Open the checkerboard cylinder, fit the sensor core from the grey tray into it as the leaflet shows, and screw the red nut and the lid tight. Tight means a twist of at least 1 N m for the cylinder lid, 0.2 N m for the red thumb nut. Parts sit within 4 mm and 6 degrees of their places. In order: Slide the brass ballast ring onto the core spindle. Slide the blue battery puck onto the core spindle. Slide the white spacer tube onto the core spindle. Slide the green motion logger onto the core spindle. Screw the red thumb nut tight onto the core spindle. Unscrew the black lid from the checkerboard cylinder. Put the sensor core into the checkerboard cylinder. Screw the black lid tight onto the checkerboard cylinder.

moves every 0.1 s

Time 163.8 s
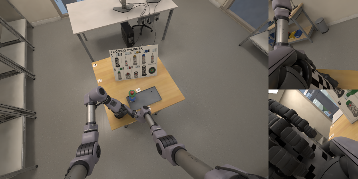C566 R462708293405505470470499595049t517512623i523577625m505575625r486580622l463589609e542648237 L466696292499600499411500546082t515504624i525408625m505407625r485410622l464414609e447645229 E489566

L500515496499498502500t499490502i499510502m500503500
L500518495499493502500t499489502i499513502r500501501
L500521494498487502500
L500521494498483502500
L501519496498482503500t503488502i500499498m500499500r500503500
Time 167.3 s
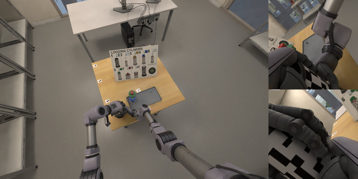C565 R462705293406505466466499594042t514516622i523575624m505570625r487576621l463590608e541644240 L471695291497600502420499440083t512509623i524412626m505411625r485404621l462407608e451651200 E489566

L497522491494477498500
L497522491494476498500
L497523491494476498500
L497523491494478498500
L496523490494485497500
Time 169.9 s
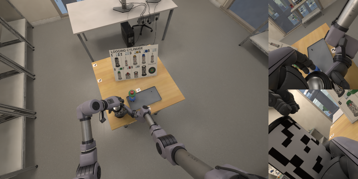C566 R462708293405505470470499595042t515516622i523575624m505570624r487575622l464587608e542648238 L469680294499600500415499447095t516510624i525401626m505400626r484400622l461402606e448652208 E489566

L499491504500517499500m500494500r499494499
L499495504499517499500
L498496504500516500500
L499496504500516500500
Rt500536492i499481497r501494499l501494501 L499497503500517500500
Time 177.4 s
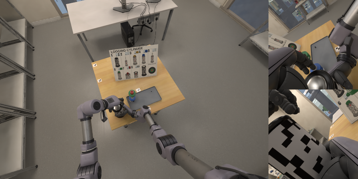C565 R463706293404505472472499596042t514516622i523575624m505570625r487575621l464585607e542646236 L470679295499600500416499446084t515503625i525404625m505403625r489460565l473462559e448650206 E489566

Rl493493501 L500500500500545500500
Rl493493501 L500500499500545499500
Rl493493501 L500500499499544499500
Rl493493501 L501500499499541500500
Rl493493501 L501499500500524500500
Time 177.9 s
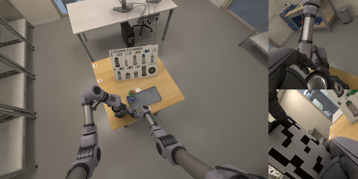C565 R463706293404505472472499596042t514516622i523575624m505570625r487575621l464585607e542646236 L470679295500600501402500522084t515503625i525404625m505403625r489460566l473462559e446644226 E489566

Rm501495498l493493501
Rl493493501
Rl493493501
Ri499482497l493493501 Lt500499500i500502500m500502500
Ri499482497l492493501 Lt500496500i500505500m500505500
Ri499482497l492493501
Ri499482498l492493501 Lt500496500i500505500m500505500
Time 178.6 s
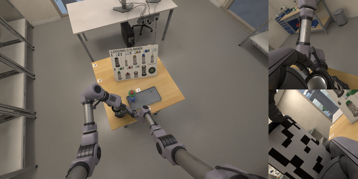C565 R463706293404505472472499596042t514516622i523575624m505570625r487575621l464585607e542646236 L470679295500600500403500524077t515500625i525408625m505407625r489460566l473462559e447643227 E489566

Ri499482498l492493501 Lt500496500i500505500m500505500
Ri499482497l492493501 Li500505500m500505500
Ri499481497l492493501 Lt500501500i500499500m500505500
Rt502536492i499481497r501493498l492493501 Lt500491500i500504500r500500499
Ri499482497l492493501 Lt501474499i499512500m500511498r500500497l500500498
Ri499482497l491493501 Lt502459494i498521499m500518496
Ri499482497l491493501 L500500500500497500500t503457493i498521499m500520496r500500497l500500497
Ri499482498l491493501 L500500500500486500500t504457492i498523498m500522496r500500497
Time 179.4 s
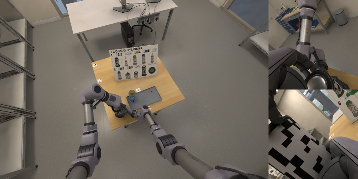C565 R463706293404505472471499596042t514516622i523575624m505570625r487575621l464585607e542646236 L470679295500600500403500522068t514495625i524412626m505412625r489460563l473462557e447643227 E489566

Ri499482498l491493501 L500500500500476500500l500500498
Ri499482497l491493501 L500501499500471500500t505457491r500500497l500500498
Ri499481497l491493501 L500500500500470500500r500499497l500500498
Ri499481497l491493501 L500500500500471500500
Ri499482497l491492501 L500500500500471500500r500499498l500499498
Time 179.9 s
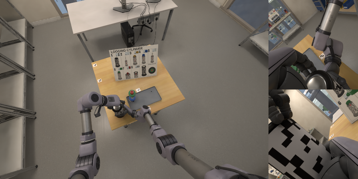C565 R463705293404505471471499596042t515516622i523575624m505570625r487575621l464585607e542645236 L470678295500600500404500471068t514495625i524412626m505412625r488459559l473462554e446648215 E489566

Ri499482497l491492501 L500500499500471500500
Ri499482497l490492501 L500500499500471500500r500499498l500499498
Ri499482498l490492501 L501500500500470500500
Ri499482498l490492501 L501500500500470500500
Ri499482498l490492501 L500500499500471500500r500499499l500499499
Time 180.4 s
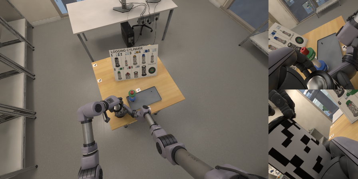C565 R463706293404505471471499596042t515516622i523576624m505570625r487575621l464585607e542645236 L470678295500600499431500428068t514495625i524412626m505413625r488458556l473461552e450650202 E489566

Ri499481497l490492501 L500500499501474500500
Ri499481497l490492501 L500500499501485500500
Ri499481497l490492501
Ri499481497m501494498l490492501 L500500500
Ri499481497m501494498l490492501
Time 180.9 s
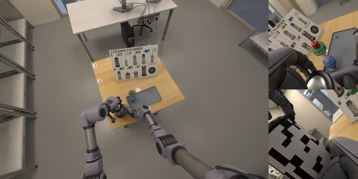C565 R463706293404505471471499596042t515516622i523576624m505570625r487575621l464585607e542645236 L470678295501600500455500411068t514495625i524412626m505413625r488457556l472460551e455651197 E489566

Ri499481497m501494498l489492501
Ri499481497l489492501 Lt505459493i498522498m500521496l500499500
Ri499482497m501495498l489492501 Lt502480499i499511500m500510499
Ri499482497m501495498l489492501 Lt499500500i500500501m500500501l500501500
Ri499482497m501494498l489492501 Lt499500500i500499500m500499500l500501500
Ri499482498m501494498l489492501 Lt499500500
Ri499482498m501494498l489492501 Lt500499500i500499500m500499500
Ri499482497m501495498l489492501 Lt500501500i500499500m500499500
Ri499481497m501495498l489492501 Lt500505500i500495500m500495500r500500501l500500501
Ri499481497m501494498r501494498l488492501 Lt500508500i501493500m500493500r500501505l500501504
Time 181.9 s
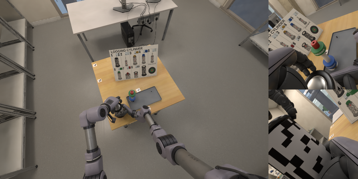C565 R463706293404505472472499596042t515516622i523575624m505570624r487575621l464585607e542645236 L470678295500600500455500411078t514500624i525407626m505408626r488457556l472461551e455651197 E489566

Rt502536491i499482497m501494498r501494498l488492501 Lt501505500l501502505
Ri499482497m501494498r501494499l488492501 Lt501501500i500498500r500501505l500502505
Ri499482497m501494498r501494499l488492501 L500500500499511501500r500501505l500501504
Ri499482498m501494498r501494499l488492501 L501501499499530501500t500499500r500501505l500500503
Ri499482498m501494498r501493498l488492501 L500501500500541500500r500501504
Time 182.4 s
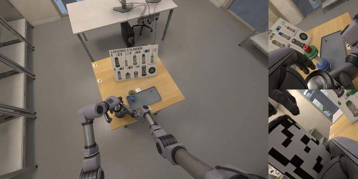C565 R463706293404505472472499596041t515516622i523576624m505570624r487575621l464585607e542645236 L470678295499600500431499427085t515503625i525403626m505403626r489459565l473463558e451650201 E489566

Ri499482498m501494498r501493498l488492501 L500500499500544499500l500500501
Ri499481497m501494498r501493498l488492501 L500500500500544499500l500500501
Ri499481497m501494498r501494499l488492501 L500500500500544499500
Ri499481497m501494498r501494499l488491501 L500500499499544500500
Ri499481497m501494498r501494499l488491501 L501500499499545500500
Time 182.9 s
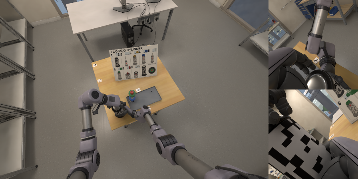C565 R463706293404505472472499596041t515516622i523576624m505570624r487575621l464585607e542646236 L470679295499600500400499503085t515503625i525404626m505403626r489460566l473463560e446646220 E489566

Ri499481497m501494498r501493498l488492501 L501500500500533500500
Ri499481498m501494498r501493498l488492501 L500499500500515500500
Ri499482498m501494498r501493498l488492501 L500500498499503500500
Ri499481497m501494498r501494499l488492501 L501500499
Ri499481497m501494498r501494499l488492501
Ri499481497m501494498r501494498l488492501
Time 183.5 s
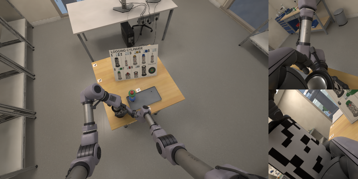C565 R463706293404505472472499596041t515516622i523576624m505570624r487575621l464585607e542646236 L470678295500600500403500524084t515503625i525404626m505403626r489460566l473463560e447643227 E489566

Ri499481497m501494498r501493498l488492501 Lt500498500m500501500
Ri499481497m501494498r501493498l488491501 Lt500496500i500503500m500504500
Ri499481497m501494498r501494499l488491501 Lt500496500
Ri499482498m501494498r501494499l488492501 Lt500496500i500503500m500504500
Ri499482498m501494498r501494499l488492501 Lt500496500i500503500m500504500
Ri499481497m501494498r501493498l488492501 Lt500496500i500503500m500504500
Ri499481497m501494498r501493498l488492501 Lt500501500i500503500m500505500
Ri499481497m501494498r501493498l488492501 Li500503500m500505500
Ri499481497m501494498r501493498l488492501 Li500503500m500500499
Ri499481497m501494498r501494499l488492501 Li500503500
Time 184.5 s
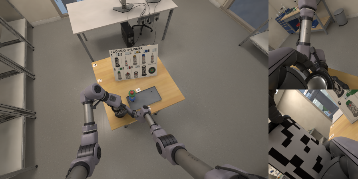C565 R463706293404505472472499596041t515516622i523576624m505570624r487575621l464585607e542645236 L470678295500600500403500524073t515499625i524411626m505411625r489460566l473463560e447643227 E489566

Ri499481497r501494499l489492501 Li500503500
Ri499482497r502494499l489492501 Lt500491501m500505500
Ri499482497m501494497r502493498l489492501 Lt501475499i499510500m500513499r500500497l500500498
Rt501535492i499482498m501494498r502493498l489492501 Lt502460494i499518499m500520497
Ri499482498m501494498r502493498l489491501 L500500500500497500500t503458493i498521498m500521496r500500497l500500497
Ri499482497m501494498r502493498l489491501 L500500500500487500500t503458492i498522498m500522496r500500497
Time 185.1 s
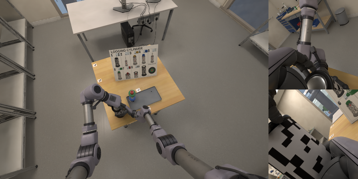C565 R463706293404505472471499596042t515516622i523576624m505570624r487575621l464584607e542646236 L470678295500600500402500519067t514495625i524412626m505412625r489460563l473463557e447643227 E489566

Ri499481497m501494498r502493498l489492501 L500500500500476500500l500500498
Ri499481497m501494498r502493498l489492501 L500500499500471500500r500500497l500500498
Ri499482498m501494498r502493498l489492501 L501500500500471500500r500500497l500500498
Ri499482498m501494498r502493498l489492501 L501500500500471500500
Ri499481497m501494498r502494498l489492501 L500500500500471500500r500499497l500499498
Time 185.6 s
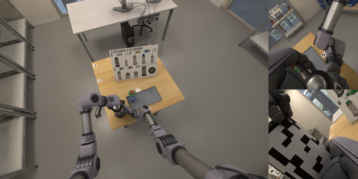C565 R463705293404505471471499596042t515516622i523576624m505570624r487575621l464584607e542645236 L470678295499600499406499466067t514494625i524413626m505412625r489460558l473463554e446648215 E489566

Ri499481497m501494498r502494498l489492501 L500500500501470499500
Ri499481497m501494498r502494499l489492501 L500500500501471500500
Ri499481497m501494498r502494499l489492501 L500500500500471500500t505459492r500499499l500499498
Ri499481497m501494498r502494499l489492501 L501500500500471500500
Ri499481497m501494498r502493498l489492501 L500500499500471500500
